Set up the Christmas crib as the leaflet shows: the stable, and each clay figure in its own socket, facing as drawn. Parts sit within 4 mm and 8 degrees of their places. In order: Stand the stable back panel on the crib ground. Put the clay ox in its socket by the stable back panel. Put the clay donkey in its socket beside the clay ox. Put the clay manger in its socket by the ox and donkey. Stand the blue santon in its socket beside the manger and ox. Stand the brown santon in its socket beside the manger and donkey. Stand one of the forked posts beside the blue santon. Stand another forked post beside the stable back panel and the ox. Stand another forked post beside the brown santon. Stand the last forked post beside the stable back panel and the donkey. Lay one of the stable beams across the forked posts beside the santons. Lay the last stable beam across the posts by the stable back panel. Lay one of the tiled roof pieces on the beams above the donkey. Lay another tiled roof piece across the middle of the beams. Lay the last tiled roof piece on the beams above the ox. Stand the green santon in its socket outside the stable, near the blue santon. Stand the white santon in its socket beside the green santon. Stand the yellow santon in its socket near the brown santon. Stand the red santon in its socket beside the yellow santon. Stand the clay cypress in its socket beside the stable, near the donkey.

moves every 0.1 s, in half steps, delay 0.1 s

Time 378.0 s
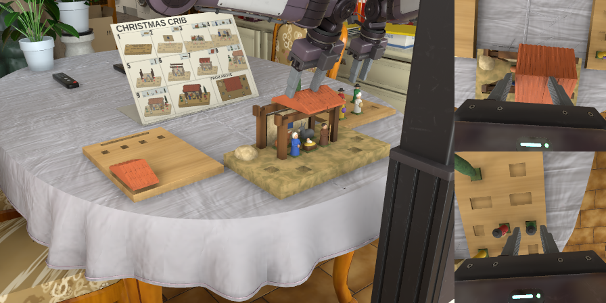C524 R595598592485597521582500557035e613525493 L540578505478593530581500558065e476512441

L422492468
L401514460
L395520459
L397522460e468446415
L401522460e472442426
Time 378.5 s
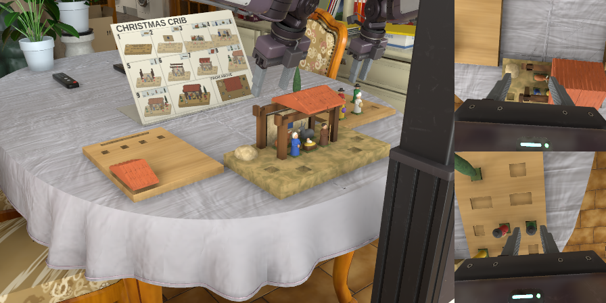C524 R595598591485597521582500557035e613525493 L518576497479593530581500558068e466502421

L399522462e479442433
L401522460
L399520462
L399522462
L399522462
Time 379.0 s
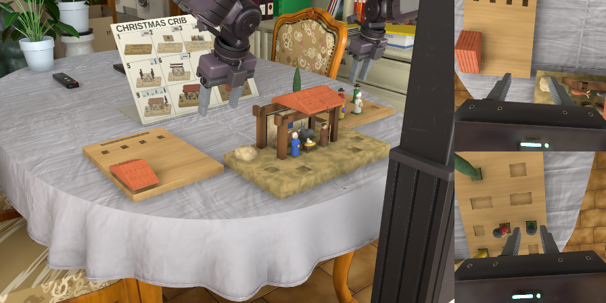C524 R595598591485597521582500557035e613525493 L490583486478593530582500558068e460485405

L401520460
L401520460
L401520462
L405530465
L414544467
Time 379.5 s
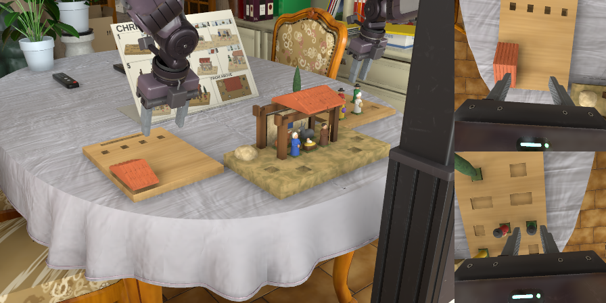C524 R595598591485597521582500557035e613525493 L462589476479593530582500558068e457473399

L441552477502502500500
L473556489e503534519
L495540495500500502500
L502514500
hold
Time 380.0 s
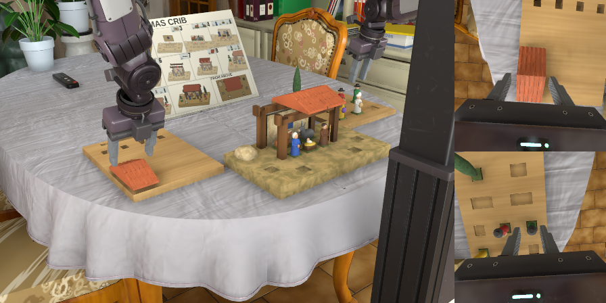C524 R595598591485597521582500557035e613525493 L448602471479593531582500557068e458477402

hold
hold
hold
hold
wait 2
L504506501
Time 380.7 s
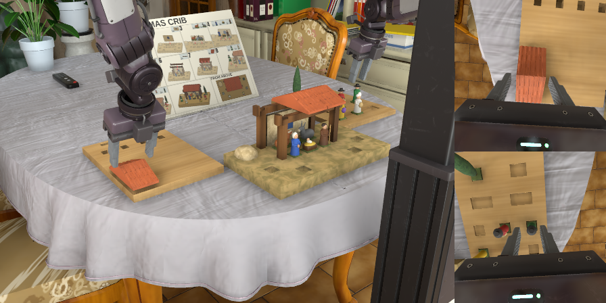C524 R595598591485597521582500557035e613525493 L448603471478593531582500557068e458478402

L504514501
L504516499
L502512498
L502506498
hold
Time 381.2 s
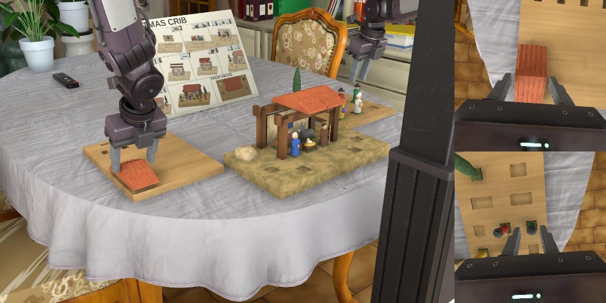C524 R595598591485597521582500557035e613525493 L448606471478593531582500557068e458480403

hold
L504498501500500500460
L502498500500500500460
L502498500500500500460
hold
hold
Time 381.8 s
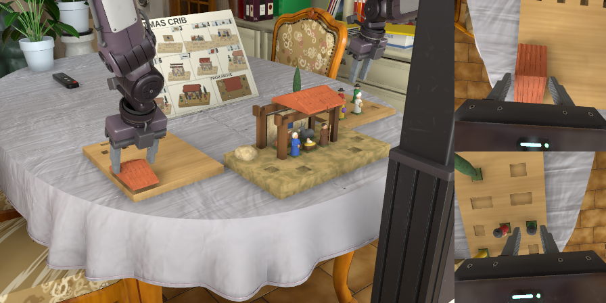C524 R595598591485597521582500557035e613525493 L448606471478593531582500557061e458481403

L502498498500500500460
L502494500500500500490
L506474501500500500490
L513450504500500502490
L537442511
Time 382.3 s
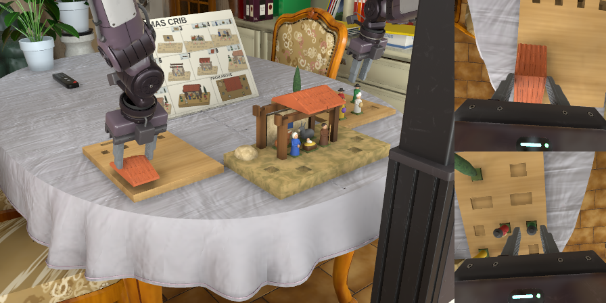C524 R595598591485597521582500557035e613525493 L449602471479593530582500557057e458479402

L562446517500500500500
L581454522
L592460528
L596462529
L596462529
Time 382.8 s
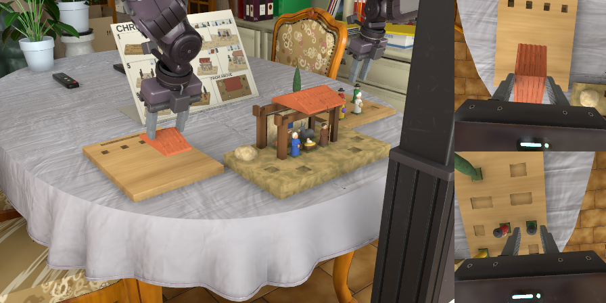C524 R595598591485597521582500557035e613525493 L468589477478593530582500557057e457475400

L596462529
L596462529e507536519
L594462529
L594462529
L595462527
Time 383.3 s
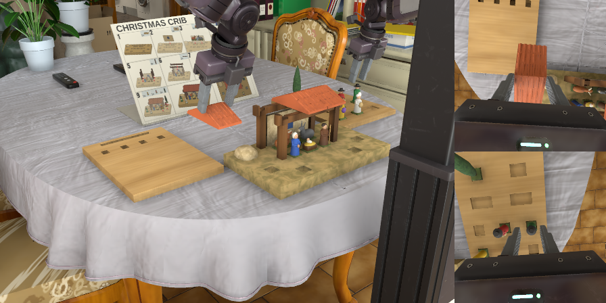C524 R595598591485597521582500557035e613525493 L494579486478593530582500557057e460484404

L594462529
L594462529
L593466526
L583486525
L568510520
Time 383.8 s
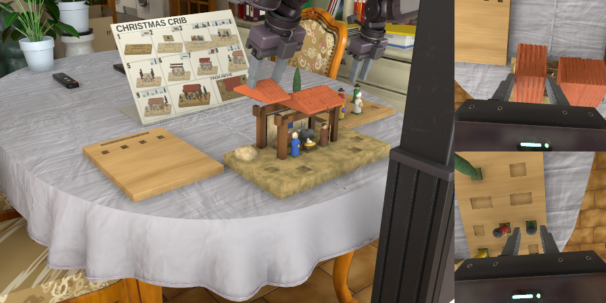C524 R595598591485597521582500557035e613525493 L520569494478593530582500557057e462498420

L541530509
L516540499
L505528495
hold
hold
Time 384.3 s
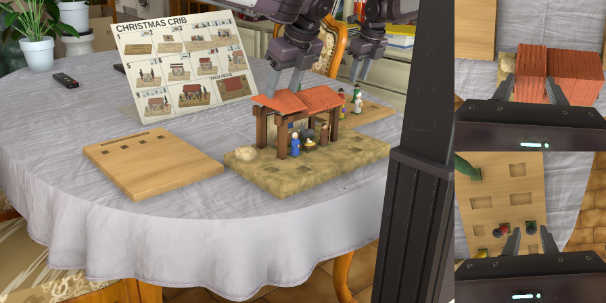C524 R595598591485597521582500557035e613525493 L527577496478593530582501557057e466503433

hold
hold
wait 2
L501500496
hold
hold
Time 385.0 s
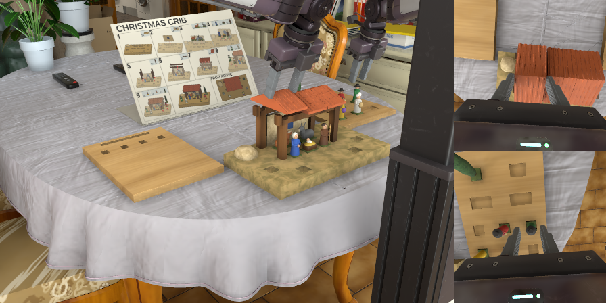C524 R595598592485597521582500557035e613525493 L527577496478593530582500557057e466503432

hold
L502500500
L504502501
L506502501
L506502501
L504506501
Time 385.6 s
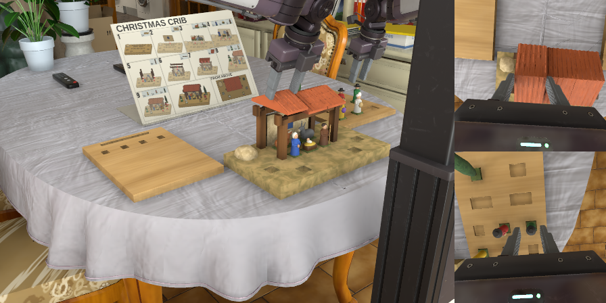C524 R595598592485597521582500557035e613525493 L528577496478593530582500557057e466504433

L502508498
L503508496
L500508498
hold
hold
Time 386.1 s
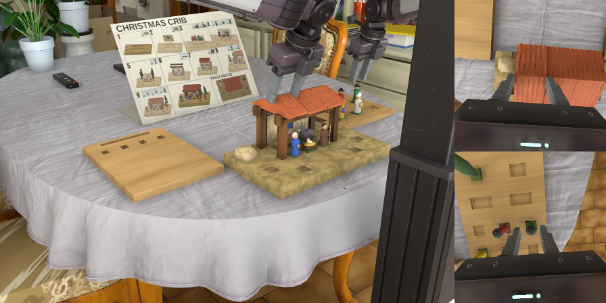C524 R595598592485597521582500557035e613525493 L528580497478593530582500557057e467505434

hold
R502520498 L501498496502500500510
R502540498500498500500 L501500496502500500508
R500546498 L502500500500500500500
R500542500
R500532498 L500498498
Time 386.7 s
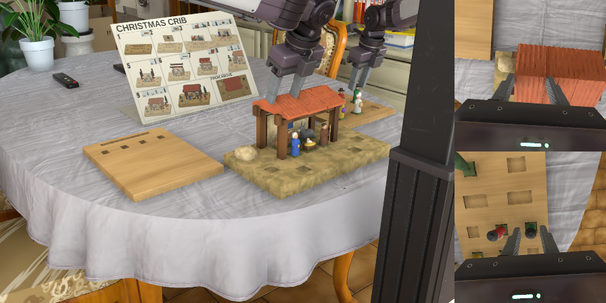C524 R595606592485597521582500558035e614525496 L528580497478593531582500558057e467504434

R500520498
R502508498
hold
R500498498
R500498498500500500465
hold
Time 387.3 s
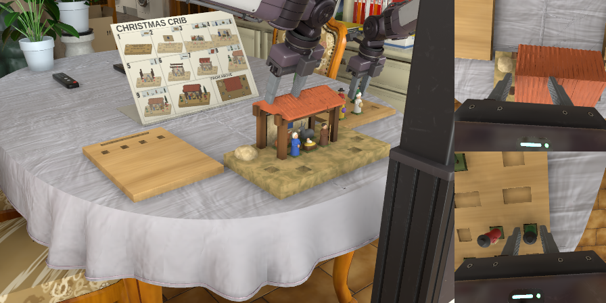C524 R595611592485597521582500558035e615525497 L528580497478593530582500557065e467504434

hold
hold
hold
hold
L499496496
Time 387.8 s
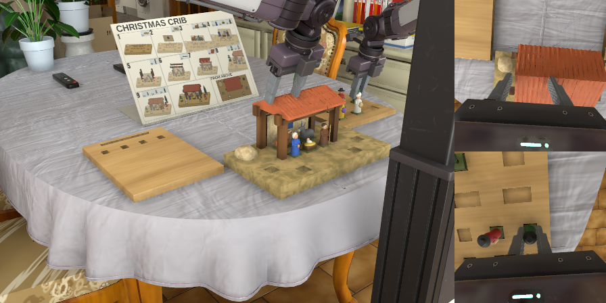C524 R595611592485597521582500558019e615525497 L528580497478593530582500557065e467504434

L490478490502506500500
L474462483502512502540
L450468473504522503540
L431482464506532503540e432402472
L424488458506536503538e437392465
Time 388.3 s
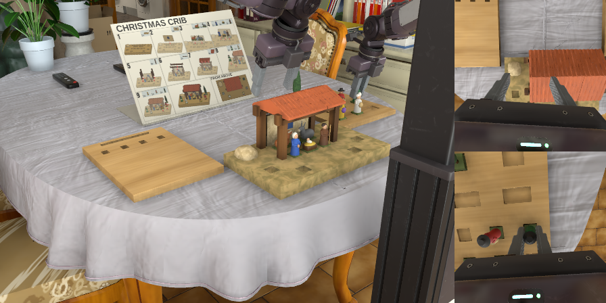C524 R595611592485597521582500558019e615525497 L520573492481592535589500546079e459496430

L432488462506534501500e463408435
R500498498e521498508 L462492473504520501500e488452441
Re546496516 L490498488
Re555494522 L502500498
Re553490523
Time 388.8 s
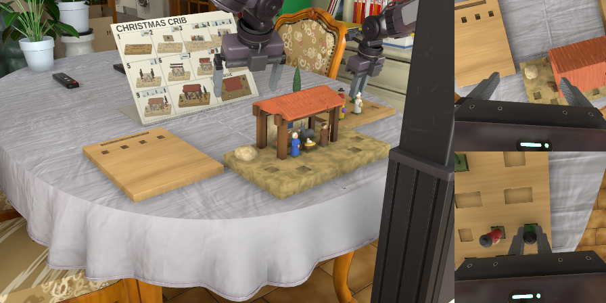C524 R595611591486597521582500558019e620525499 L508572486488590541596500528110e451477419

Re552488527
Re553484532
R500498498e551482535
Re548480537
Re546478539
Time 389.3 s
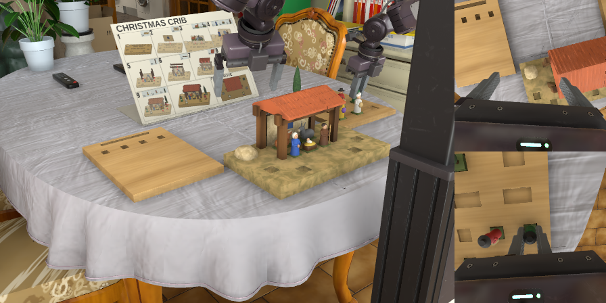C524 R595611592485597521582500558019e635521507 L508572486488590541596500528110e451478420

Re543474542
Re541472546
R500498500e536470547
Re531468546
Re526466547
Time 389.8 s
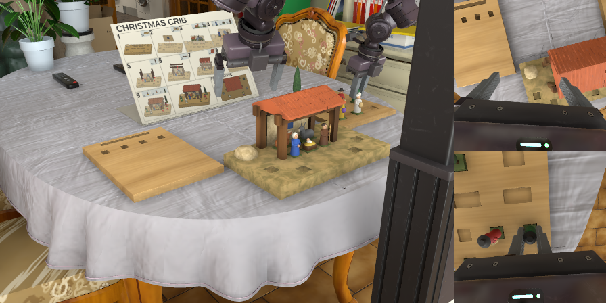C524 R595611592485597521582500558019e647514518 L508572486488590541596500528110e451478420

Re524466549
R500498498e520466548
R500496498e514466547 L499498496500502500500
R500478498e517468531 L474496483502514500500e502470454
R500452498e524470514 L443492468506528501500
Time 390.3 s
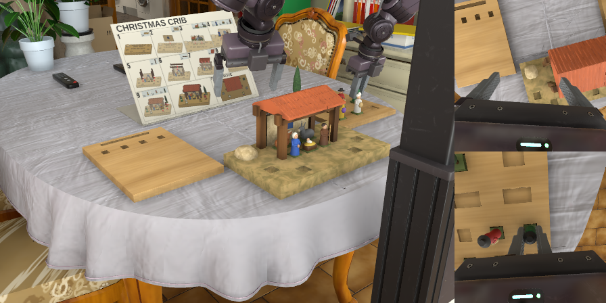C524 R595610592485597521582500558019e653504531 L507571486489590542597500526110e451477419

R501436494 L427488455508534501500
R499430496 L425488454508536499500
R498432489 L426488457506536499500
R496438479 L426488459506536499500
R490456454 L428488459506536499500
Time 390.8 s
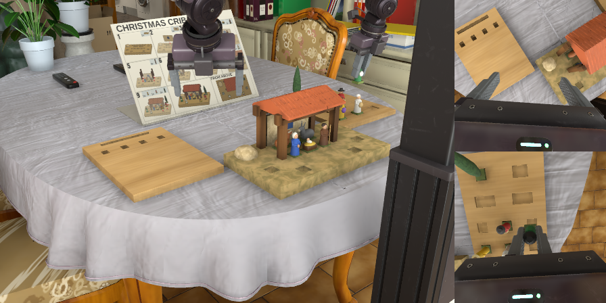C524 R595593590485597521582500558019e661495534 L487569475503587549600500493110e456457395

R483474424 L428488459506534499500
R478490405 L439490465506528499500
R475500398 L454492472504522499500
R476506396 L474494483502514498500
R478506397 L493498495
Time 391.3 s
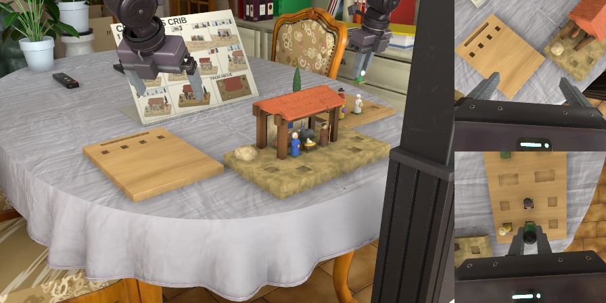C524 R589589567485597521582500558019e667491529 L471566465518585550594500467110e463447385

R477508399
R477508399
R478506397
R478506397
R478508397
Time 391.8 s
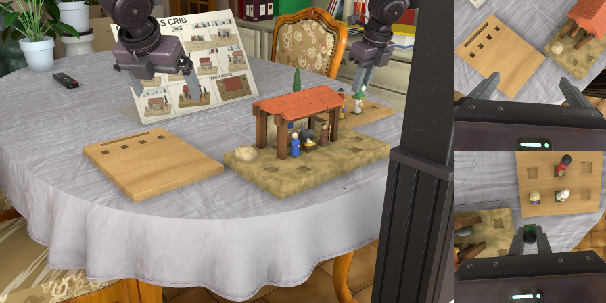C524 R583591539485597521582500558019e669493521 L470566465518585550594500466110e463447385

R477508399
R477506399
R477506401
R471508401
R460508406
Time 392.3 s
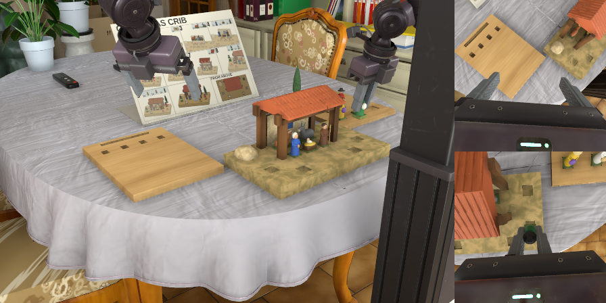C524 R575593510485597520581500558019e663502517 L470566465518585550594500466110e463447385

R448506412
R439506418
R430506425e406556457
R422506434e402546456 L502498500
R420506437e405534451
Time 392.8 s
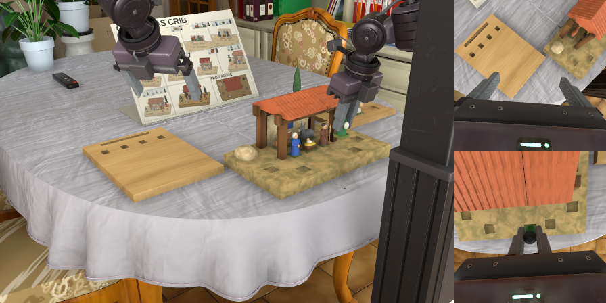C524 R558595487485597521581500558019e641519507 L470566465518585550594500466110e463447385

R417506439e408524447
R415506442e410516448
R413506450e414508448
R409506472e420500458
R407508498
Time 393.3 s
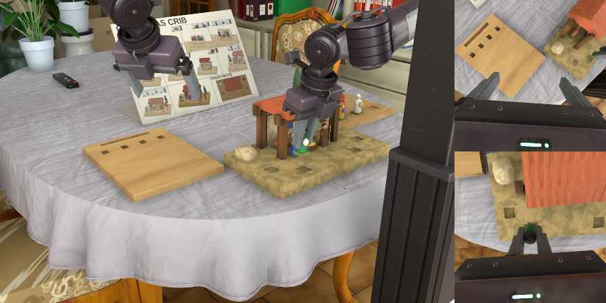C524 R534597472486597521582499558019e616525493 L470566465518585550594500466110e463447385

R432518508500500502500
R466530510e475498490
R491524506e492500499
R502508502e498500502
hold
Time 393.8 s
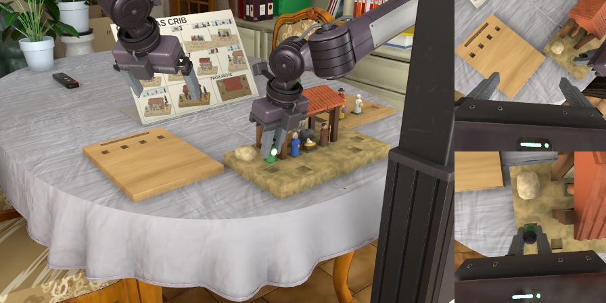C524 R520602473485597521582500558019e604524488 L470566465518585550594500466110e463447385

hold
hold
hold
hold
R504500503 L504500503
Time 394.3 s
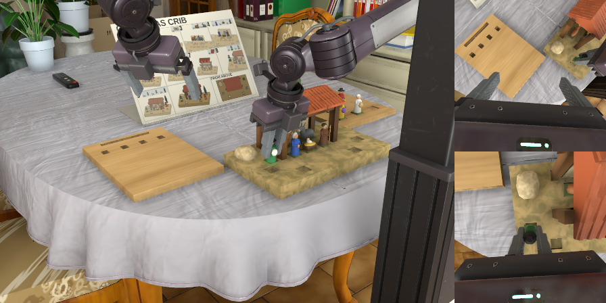C524 R520603473485597521582500558019e604524488 L470566465518585550594500466110e463447385

hold
L504498501
hold
hold
R502506498498502498500
R505514497
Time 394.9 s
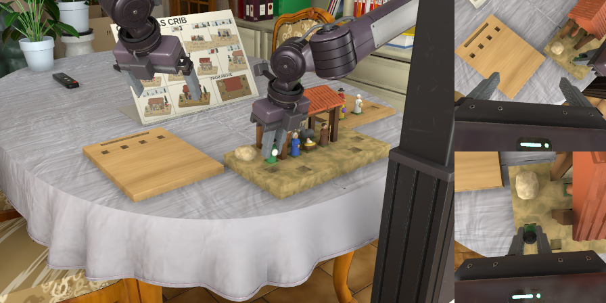C524 R521603474485597521582500558019e605524488 L470566466518585550594500466110e463447385

R505514497
R502512498e495500503
R504512499
R504510501
R502504500
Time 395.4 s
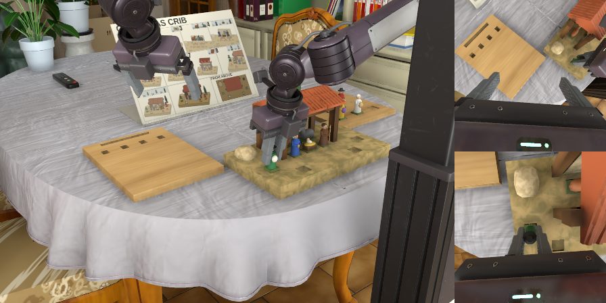C524 R521607473486597521582499557019e604524487 L470566466518585550594500466110e463447385

hold
hold
R502500498500500500510
R502500498500500500509
hold
hold
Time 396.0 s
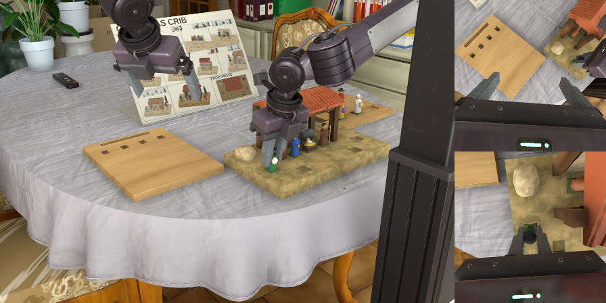C524 R521607473486597521582499557026e604524487 L470566466518585550594500466110e463447385

R502494500
R502468502
R506440501
R523426494
R547428486500500500507e493506564
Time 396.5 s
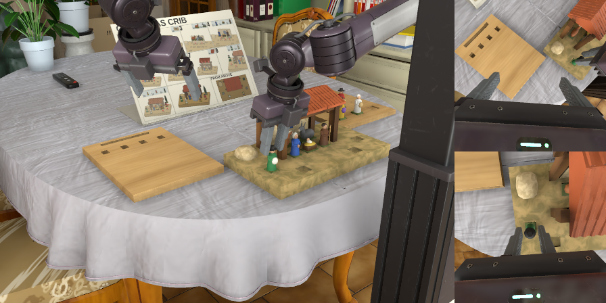C524 R521598473486597521582500557028e604524490 L470566466518585550594500466110e463447385

R574454493e503504590
R596486509e524500596
R602500532e542492597
R597502548e555486593
R592502557e570480573
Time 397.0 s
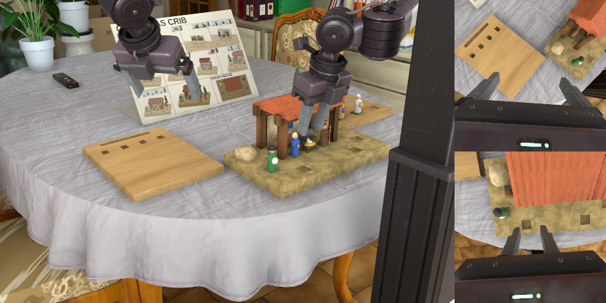C524 R543590476486597521582500557035e610524513 L471566466518585550594500466110e463447385

R589502560
R589500558
R589500560
R584502565
R579502571
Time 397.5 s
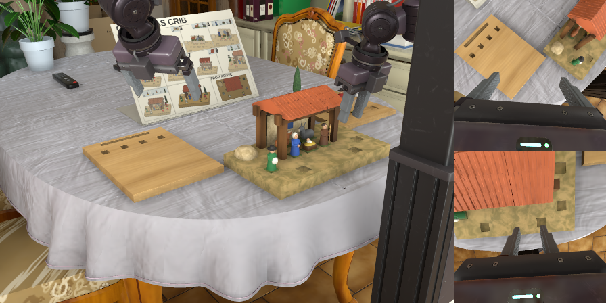C524 R567591493486597520582500557035e636516527 L470566466518585550594500466110e463447385

R567500579
R555500589
R540500594e562420529
R529500599500498502500e541430532
R523500601e528444527
